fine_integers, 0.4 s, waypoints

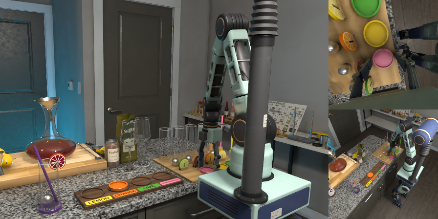R 335 -107 954, 0 0 -100, -100 0 0, 82. Base. Camera -521 728 1397, 81 -56 -16, -57 -82 2
33485,-10704,95367,-22122,22232,-19,8239,0,0,0

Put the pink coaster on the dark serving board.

33487,-10702,95365,-22123,22230,-17,6637,-8,-2,0
